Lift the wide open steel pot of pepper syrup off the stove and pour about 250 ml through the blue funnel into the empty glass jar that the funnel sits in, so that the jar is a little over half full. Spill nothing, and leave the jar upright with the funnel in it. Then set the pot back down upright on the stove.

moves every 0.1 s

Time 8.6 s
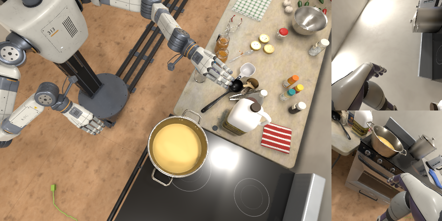C571 R413705309500600500585500447096t515488623i521606624m504606625r487607622l472604602e323687286 L550657335582549471491562578096t515512623i521394624m504394625r487393622l472396602e479672444

L485532471483488550500e490489461
L478531472485488547500e489489464
L473529475489488542500e488491468
L471524479492489535500e489493472
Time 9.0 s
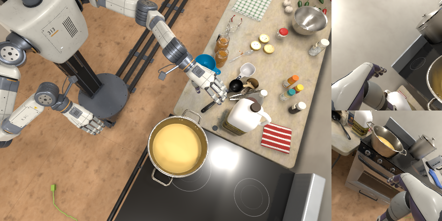C571 R413705309500600500585500447096t515488623i521606624m504606625r487607622l472604602e323687286 L540671325546584469442554561096t515512623i521394624m504394625r487393622l472396602e474668428

L471521482494490530500e490494475
L474516485496491525500e490494480
L478512488498493520500e491493485
L482509492499495515500
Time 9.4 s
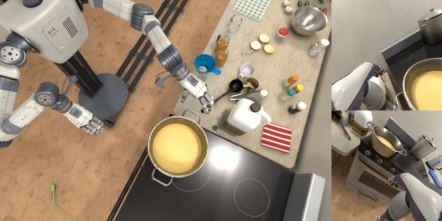C571 R413705309500600500585500447096t515488623i521606624m504606625r487607622l472604602e323687286 L526679318512594467417528548096t515512623i521394624m504394625r487393622l472396602e470666420

L489506496499497509500
L495502498500498505500
hold
hold
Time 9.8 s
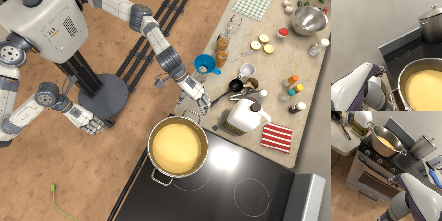C571 R413705309500600500585500447096t515488623i521606624m504606625r487607622l472604602e323687286 L524680317507594467414522545096t515512623i521394624m504394625r487393622l472396602e469665417

hold
R508497495499500500500 L501502501
R516493488497500500500 L501503500
R526490481495500500500 L501505499
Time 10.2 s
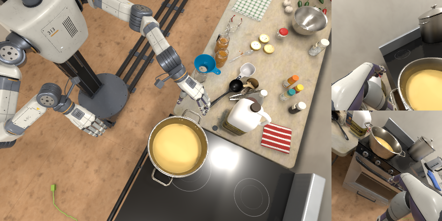C571 R418703306500600497585498447096t515488623i521606624m504606625r487607622l472604602e327688286 L524681317507594467414522546096t515512623i521394624m504394625r487393622l472396602e469665418

R532488476494500500500 L501506499
R536487472493499500500 L501507500
R538487471493499500500 L501507500
R539487471493500500500 L501507500499501499500
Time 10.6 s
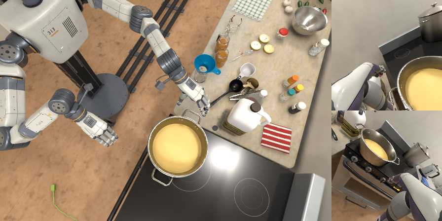C571 R433697293499599488585494448096t515488623i521606624m504606625r487607622l472604602e341688286 L524684317507594467414522546096t515512623i521394624m504394625r487393622l472396602e469667418

R540487470492500500500 L501508499
R539488470492500500500 L502508500500500500500
R539489470492500499500 L501508499
R540490470492499499500e528489504 L501508499
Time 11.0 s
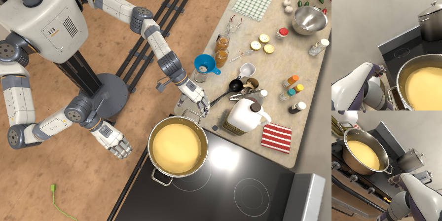C571 R450692280499597477585489449096t515488623i521606624m504606625r487607622l472604602e356686287 L525687316507594467414523546096t515512623i521394624m504394625r487393622l472396602e469669418

R540491469492499499500 L501509499
R540492469492500500500 L501509500
R540495470492500500500 L502510500
R542497469492500499500 L502510499
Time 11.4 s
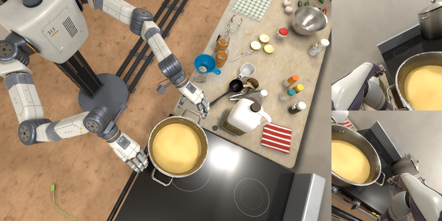C571 R468689266498594466586484451096t515488623i521606624m504606625r487607622l472604602e370681291 L526692316507594467414523546096t515512623i521394624m504394625r487393622l472396602e469671418

R541500469493499499500 L502511499
R541505469493499499500 L502513499
R540511470493500499500 L503514499
R534518476494500499500 L503514498
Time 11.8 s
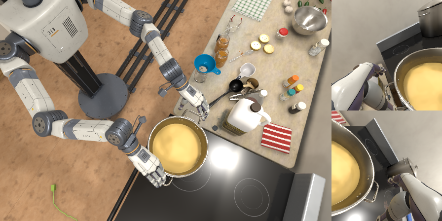C571 R485692253498591458586480453096t515488623i521606624m504606625r487607622l472604602e385676298 L527697316507594467414523546096t515512623i521394624m504394625r487393622l472396602e468674418

R527523481495500499500 L503513498
R517523487 L501511499
R509518493498499499500 L500507499
R504511497 L500503500
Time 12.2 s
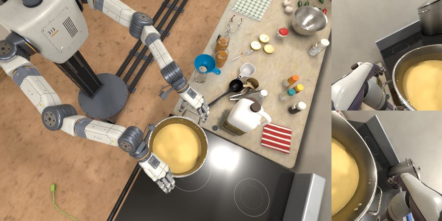C571 R491700248499589455586478455096t515488623i521606624m504606625r487607622l472604602e393676304 L527701315507594467414523546096t515512623i521394624m504394625r487393622l472396602e467675417

hold
hold
hold
R501508499 L502508498
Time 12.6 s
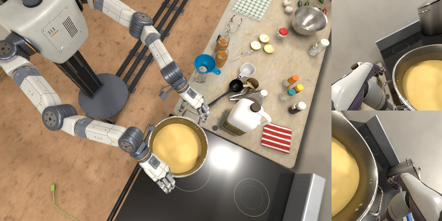C571 R492701248499589454586477455096t515488623i521606624m504606625r487607622l472604602e393676305 L528701315507594467414523546096t515512623i521394624m504394625r487393622l472396602e467676417

R503516497 L503516497
R505521496 L504521496
R505522496 L505522497
R504517498 L504517498
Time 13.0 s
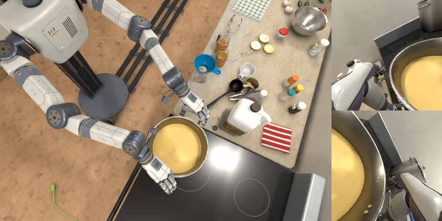C571 R493710246499589454586478455096t515487623i521606624m504606625r487607622l472604602e395678307 L529710314507594467414523546096t515514622i521394624m504394625r487393622l472396602e465678414

R502510499 L502511499
R502506500
Lt500498501
hold
Rt501502501
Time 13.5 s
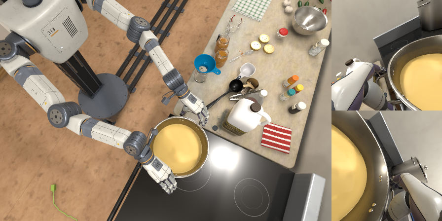C571 R494711247499589454586477455096t514487623i521606624m504606625r487607622l472604602e396679308 L529712314507594467414523546096t515512623i521394624m504394625r487393622l472396602e464679413

hold
Rt502502501
L501501499
R500501499
hold
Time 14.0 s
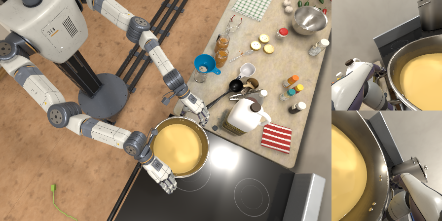C571 R494711247500589454586477455096t515488623i521606624m504606625r487607622l472604602e396679308 L530712314507594467414523546096t515512623i521394624m504394625r487393622l472396602e464679413

hold
hold
Rt500501500i500495501m500495500r500495500l500497502 Lt500495501i500505501m500505500r500505500l500503502
hold
Ri500493501m500495500r500495500l500497502 Lt500497501i500507501m500505500r500505500l500503502
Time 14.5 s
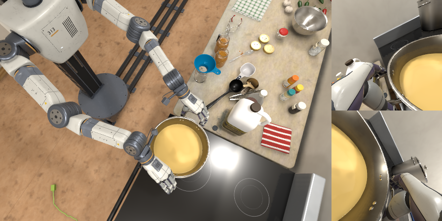C571 R494711246499589454586477455096t515487623i521602625m504602625r488603622l472602604e396679308 L530712314507594467414523546095t515509624i521399625m504398625r488397622l472398604e464679413

Rt500502501i500499500m500495500r500495500l500496502 Li500506500m500505500r500505500l500504502
Rm500495500r500495500 Lm500505500r500505500
Rm500495500r500495500l500497501 Li500499500m500505500r500505500l500503501
Rm500495500r500495500 Lm500505500r500505500
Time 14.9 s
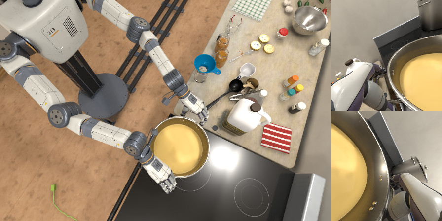C571 R494711246499589454586477455095t515489623i521601625m504596625r488596622l472597606e396679308 L530712313507594467414523546093t515510624i521400625m504404625r488404622l472403606e464679413

Rm500499500r500495500 Lm500505500r500505500
Rt500517504i500490502m500496500r500498500l500497502 Lm500505500r500505500l501509504
Rt501536504i499480503m500492500 Lm500505500r500505500l501515504
Rt502550500i499473502m500487499 Lm500505500r500505500l500512503
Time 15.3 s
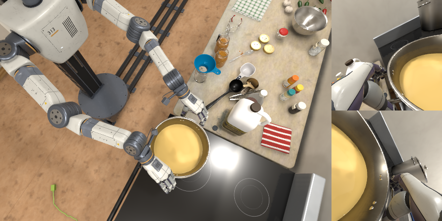C571 R494711246500589454586477455086t515497626i521600625m504596625r488593622l472595607e396679308 L530712314507594467414523546090t515510624i521400625m504410625r488411622l473415610e464679413

Rt502545500i499472502m500485499 Lt500490502i500505501m500502500r500501500l500497499
Ri499468501m500481499r500498500l501498501 Lt500471503i500515502m500505499r500499500
Lt501454501i499524502m500510499
R501498500 L501498500t502454498i499528501m500514498
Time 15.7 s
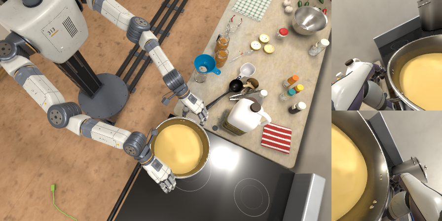C571 R494711246500589454586477455081t515502626i520600625m503596626r488591622l473593608e395679308 L530712314507594467414523546078t514497626i521399625m504409625r488411622l473408608e464679413

R501494500 L501494500t503458496i499532500m501517498r500501500l500501501
R500489500 L500488500t503461496i499534501
R499482501 L498481501
R497473503 L496474502
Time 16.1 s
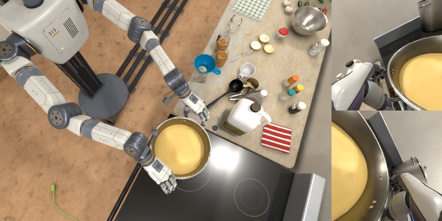C571 R494708246499589455586478455080t515502626i521599625m504595626r488591622l473592608e396678308 L530709313507594467414522546073t515493626i521399625m504409625r488412622l473411609e465678413

R494467506e496487493 L493469504e507487506
R491466508 L490467507
R488470509 L487470508
R485477510 L484477509
